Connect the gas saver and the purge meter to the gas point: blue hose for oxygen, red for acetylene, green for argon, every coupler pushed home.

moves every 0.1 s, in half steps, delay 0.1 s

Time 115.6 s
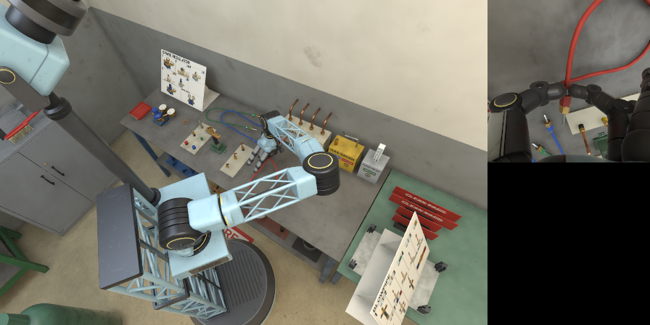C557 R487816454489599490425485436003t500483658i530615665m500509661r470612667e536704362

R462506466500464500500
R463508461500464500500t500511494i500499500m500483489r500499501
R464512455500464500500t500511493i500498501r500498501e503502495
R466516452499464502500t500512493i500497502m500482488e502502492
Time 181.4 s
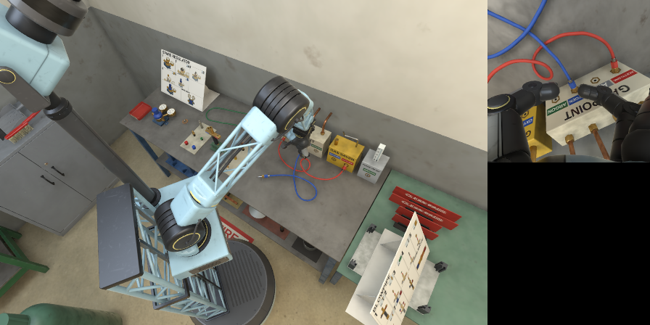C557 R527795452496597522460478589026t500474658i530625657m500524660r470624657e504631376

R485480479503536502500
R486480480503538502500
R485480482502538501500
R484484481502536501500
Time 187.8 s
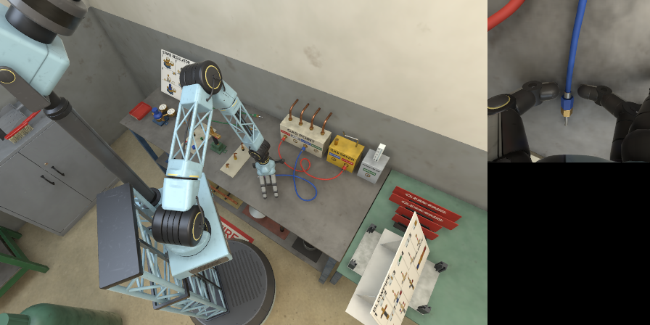C557 R489832433512599500499500400026t500474658i530625657m500523660r470625657e440654437

Rt500506500m500495500
Rt500505500
Rt500504500m500495500
Rt500503500m500495500r500502498
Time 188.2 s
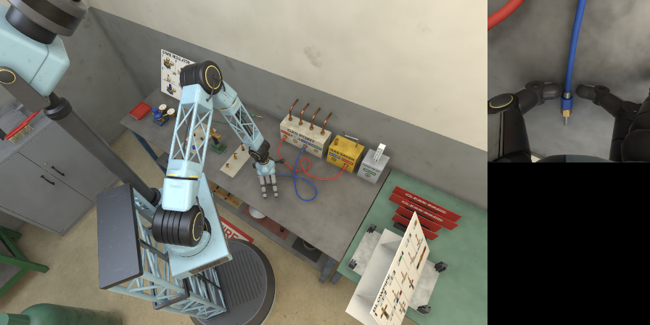C557 R489832433512599500499500400017t500479658i530625657m500519660r470623659e440654437

Rt500503500m500495500
Rt500503500m500495500
Rt500504500m500495500
Rt500500499m500499499
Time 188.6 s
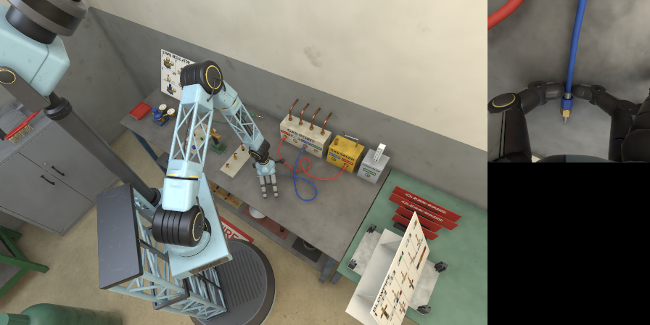C557 R489832433512599500499500400010t500481658i530625657m500514660r470623659e440654437

Rt500507495i500496503m500488492r500499500
Rt500516490i500493506m500475483r500496503
Rt500521486i500492506m500468476r500493506
R501502503t500520488i500492506m500469478r500491508
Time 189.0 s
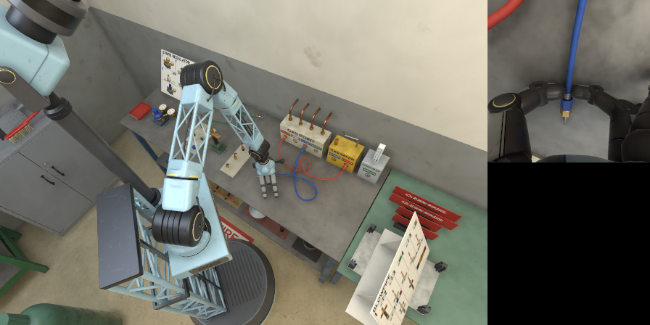C557 R489832433512599499499499400005t500484656i530620661m500511658r470621660e441654437

Ri500492506r500490508
Ri500492505
Ri500492505
Ri500492505
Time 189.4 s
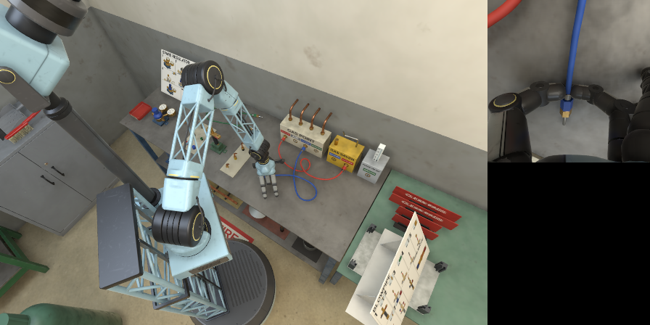C557 R489832433512599498499498400004t500484656i530611667m500511658r470620661e442653436

R500498504504498500500i500492505r500490508
R500478500504490500500
R500456493504482500500i500492505r500489508
R496440484503474499500i500491504
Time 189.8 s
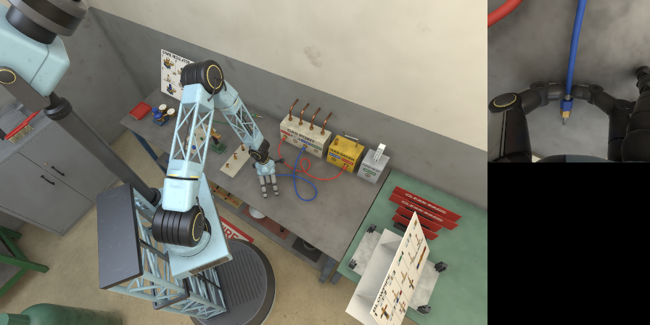C557 R489829432512599499504499400004t500484656i530604671m500511659r470611668e439650435

R496438476500468500500i500492504
R499446474497464501500
R501458471495462501500
R501470471494462499500e485480491
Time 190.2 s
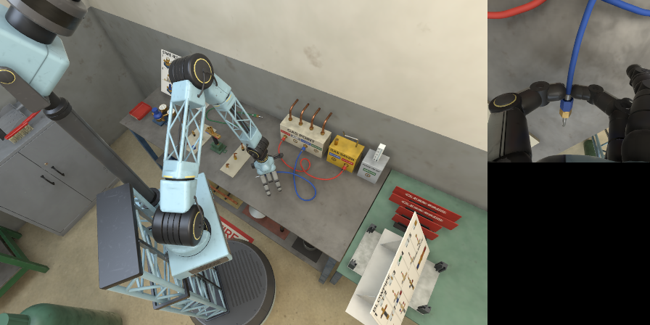C557 R488818428512599501525498403004t500484656i530596675m500511659r470604673e435642432

R504478470494462499500e480490498
R505484473492462498500
R509488470492462498500
R510492471493464496500
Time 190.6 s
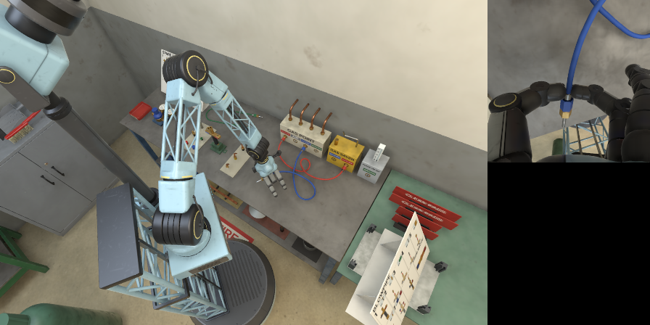C557 R489812422512599500552494415004t500484656i530595676m500512659r470604673e431638430

R510494471493464496500
R511496474492462493500e468518514
R515498474492462493500e461526519
R516498473494464494500e459534522
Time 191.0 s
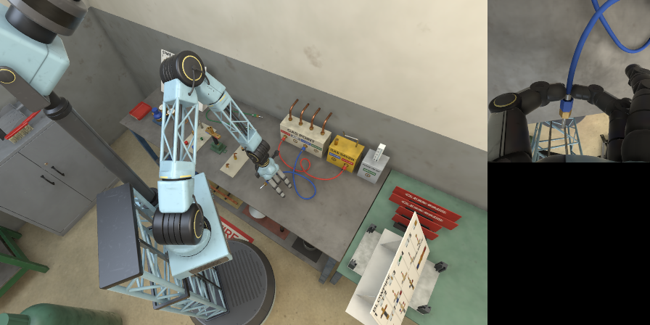C557 R492811415516599498575487436004t500484656i530595676m500512659r470604673e425642433

R518498474496464495500
R520498475497462493500
R522500476497462493500
R523500477498462496500
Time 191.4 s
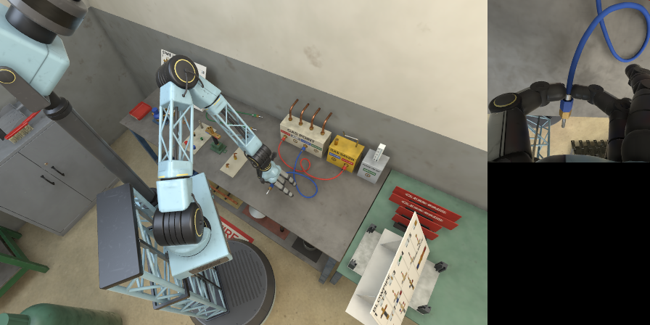C557 R495810410519598500588482456004t500484656i530595676m500512659r470604673e419648436

R526500476498462496500
R528500477499462497500
R528500480499462497500
R530500481498462499500
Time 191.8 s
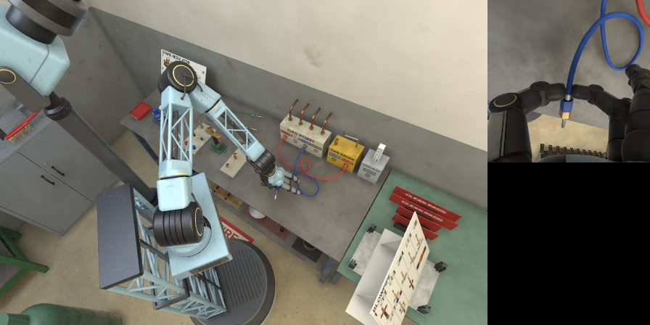C557 R501810405521598504597480487004t500484656i530595676m500512659r470604673e417660442

R533500480500462500500
R535500484500462500500e524544514
R534502486500462500500
R535500488498462499500
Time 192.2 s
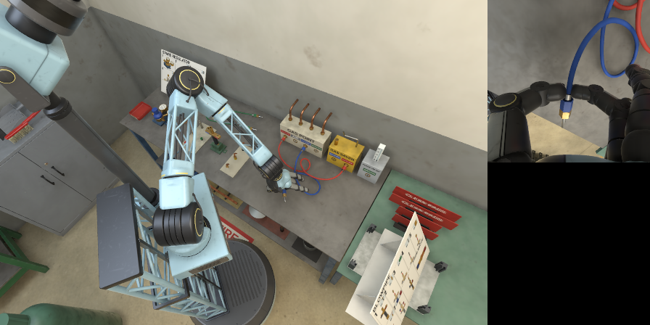C557 R509811401519598509597480516004t500485656i530595676m500512659r470604673e422669445

R537500489501464498500
R537500492501464498500
R537500492500462500500e536534505
R538500495500462500500
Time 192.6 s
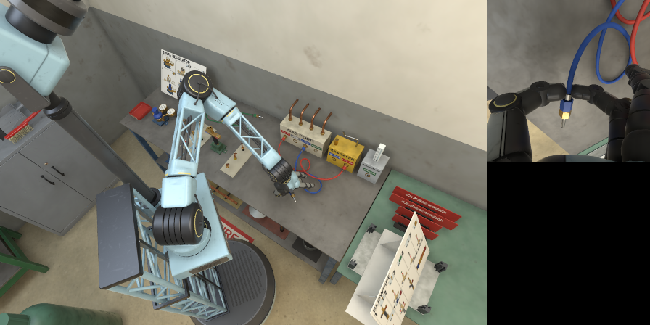C557 R516811399516598514588479542004t500485656i530595676m500512659r470604673e430676446

R539500498501462498500
R539500498499462497500
R538500502500462500500
R539500505500462500500e539526498
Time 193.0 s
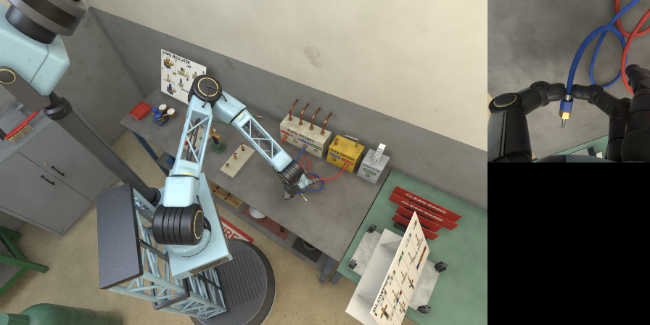C557 R523811399513598517575479563004t500485656i530595676m500512659r470604673e436680446

R540500503501462498500e533528499
R538500507501462498500
R537500508501462498500
R539500512501462498500
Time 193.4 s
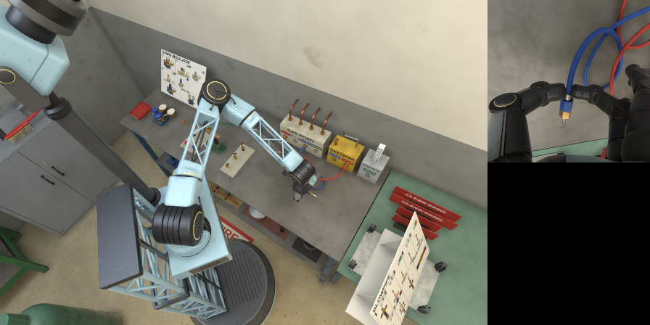C557 R533811400507598520550480584004t500485656i530595676m500512659r470604673e446686445

R537500513499462497500e525522497
R537500515499462497500e523522497
R536500517501462498500e529520494
R536498517500464500500e530516492
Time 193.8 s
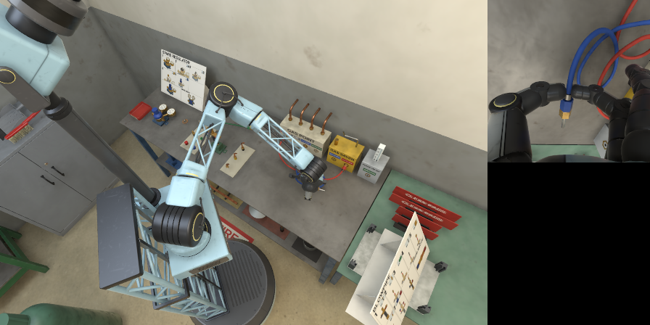C557 R539811403503598520527480594004t500485656i530595676m500512659r470604673e450690444

R533500520498464499500e522516495
R530500520499466497500e519516495
R526498518499468497500
R521498515498474499500
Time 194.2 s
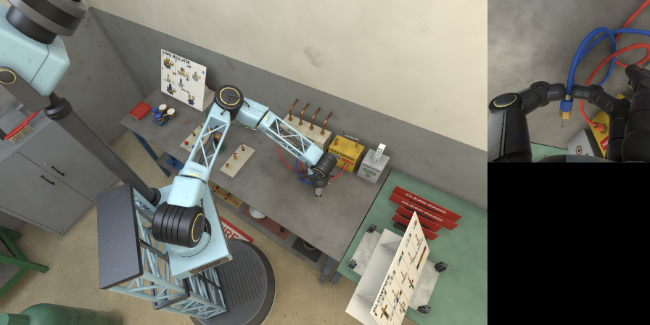C557 R547811407498598520501480598004t500485656i530595676m500512659r470604673e455693443

R515500514500480500500
R508500507500490500500
hold
hold
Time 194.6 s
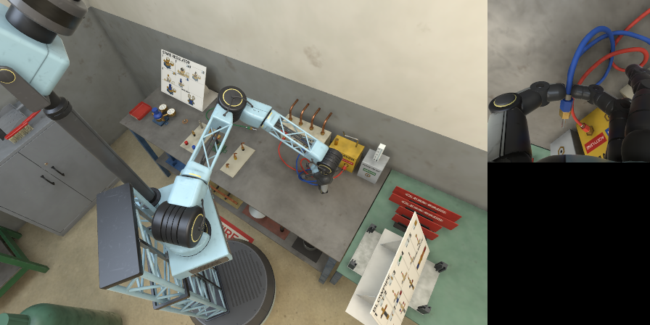C557 R550811410495598518486482597004t500485656i530595676m500512659r470604673e458694442

hold
R508502507500490500500
R515506514498480499500e508518498
R520512521498472499500e504526500
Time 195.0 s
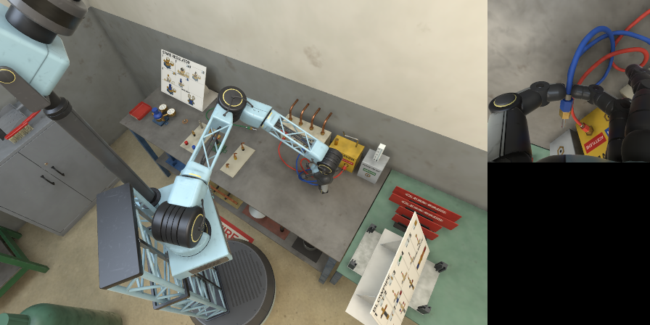C557 R551811411495598518481482596004t500485656i530595676m500512659r470604673e459696442

R521516524497466498500
R523518528498464496500
R523524528499464497500
R522524529499464497500e511532497
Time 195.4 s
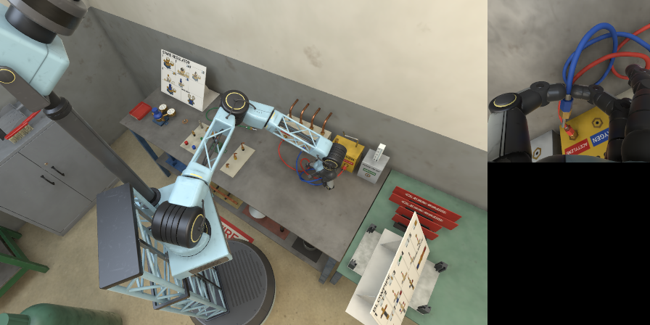C557 R556815416492599514458484589004t500485656i530595676m500512659r470604673e461701441

R521524531499464497500
R516522531499464497500
R516518531499464497500
R512514526499468497500e503522502
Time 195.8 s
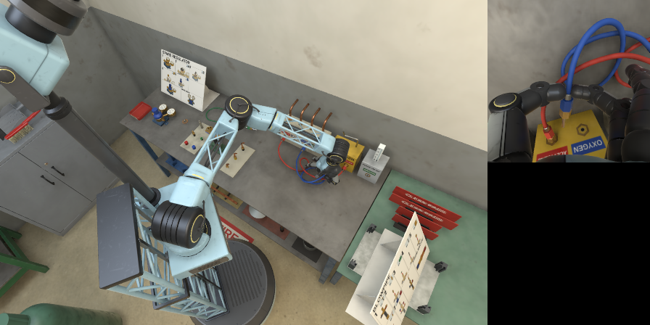C557 R559820422490599511437485577004t500485656i530595676m500512659r470604673e463706441

R509510524501474498500e498518499
R507504520501480498500
R507500516501486498500
R501506505501492498500
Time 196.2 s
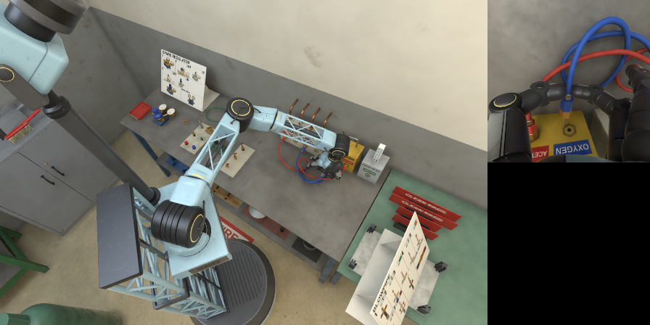C557 R562822427489599508423486562004t500485656i530595676m500512659r470605673e463709440

hold
hold
R500498500502500501500
R500500500
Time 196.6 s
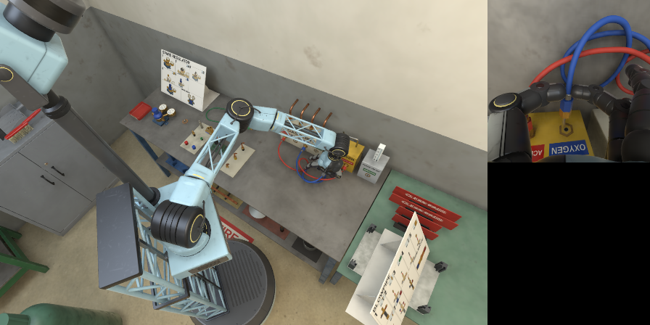C557 R562823428490599508421487559004t500485656i530595676m500512659r470605672e463709440

hold
hold
R501502503497496501500
R500504504497490501500
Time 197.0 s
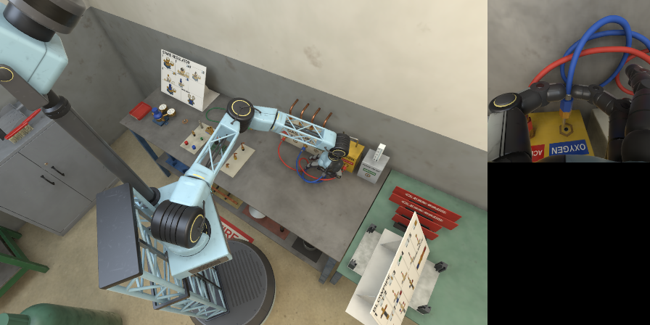C557 R562823428489599509421486559004t500485656i530595676m500512659r470605672e464709440

R502504504497488501500
R505500503499490502500
R506498506500494500500
R507500509
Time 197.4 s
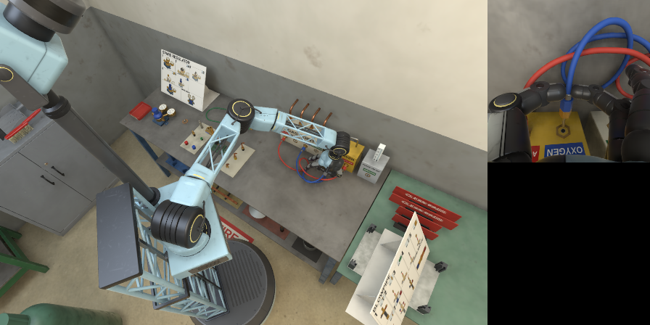C557 R563823429488599506416487553004t500485656i530595676m500512659r470605672e465710440

R507500509
R508500507
R508498507
R507498509
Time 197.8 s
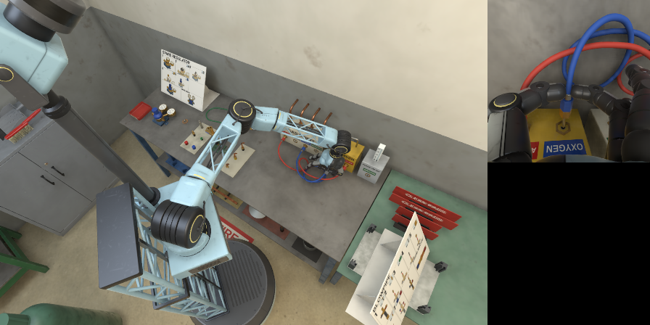C557 R564823431488599506416487553004t500485656i530595676m500512659r470605672e466710439

R509500512e504508498
R509500512
R507500509
hold
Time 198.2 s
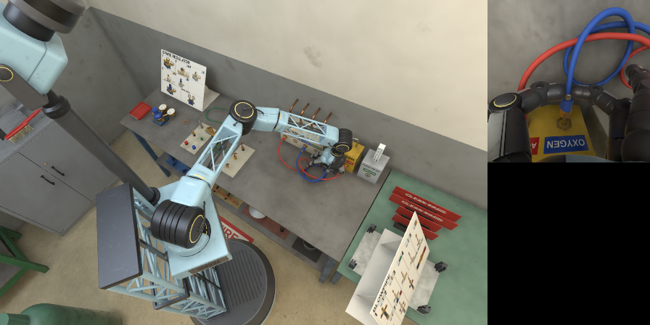C557 R566823433488599505416487553004t500485656i530595676m500512659r470605672e467711439

hold
hold
R505498510504502498500t500516491i500498501m500472481
R511498516508504495500t500513493i500497501m500476485r500502499
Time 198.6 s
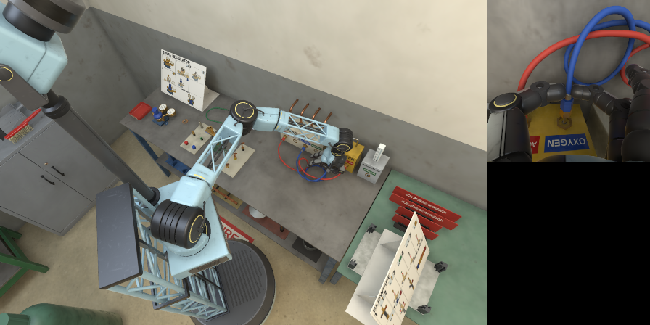C557 R566823433488599506416487553004t500485656i530595676m500512659r470605672e467711439

R514498520510504495500t500510495m500481489
R512500519508504495500t500508497m500485492
R514498523505504496500t500507497i500501500m500486493r500501499
R517498526t500506498m500488494r500501499
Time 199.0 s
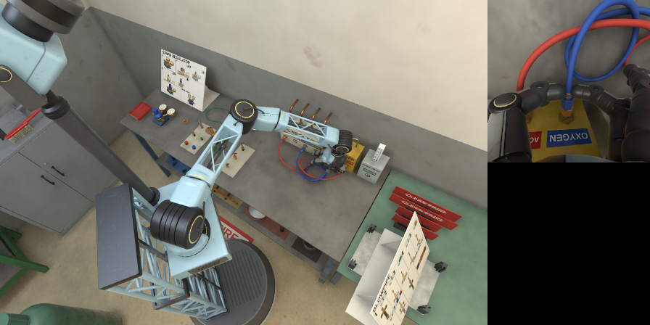C557 R568823435492599512418487555005t500484657i530593677m500512660r470606671e467710439

R516498528t500505498
R511498521i500501500m500489495r500498501
Rt500505498m500490495r500496502
Rr500496502
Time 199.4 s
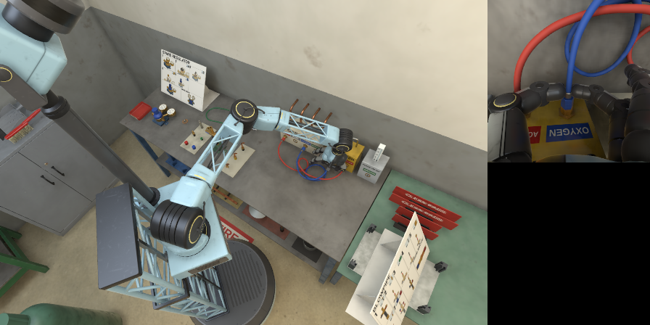C557 R569823438493599512418487556006t500484657i530594677m500512660r470606671e468710439

R503500507t500505498r500496502e500508500
R498500499m500491495r500496502e495506501
R495500492t500504498r500496502
R493500491r500496502
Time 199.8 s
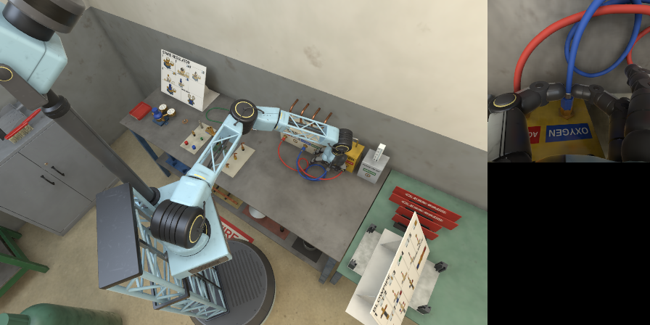C557 R569823437493599513418487555006t500483657i530595677m500512660r470600674e467710439

R493500491
Rr500498501
hold
R499500495
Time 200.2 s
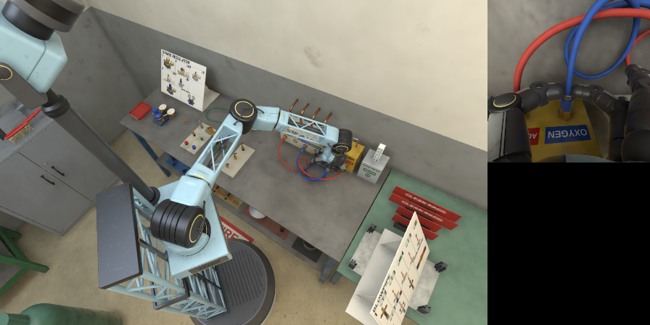C557 R568823437493599512417487555005t500483657i530595677m500512660r470597676e467710439

Ri500500499m500492496r500499500
R498500499t500501499i500508496m500497497r500506496
R497496501t500495500i500520489m500505499r500517490
R498480496t500492501i500527483m500511500r500521487
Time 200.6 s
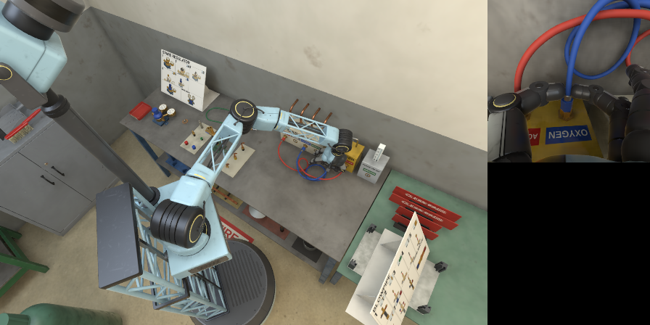C557 R569823437492599512418487555006t500483657i530599674m500512660r470600674e467710439

R499460490t500492501i500521485m500512501r500519487e495478504
R499448486i500511491m500508501r500513490e492474505
R498448485i500504496m500503500e495470504
R500450488i500502498e496470502
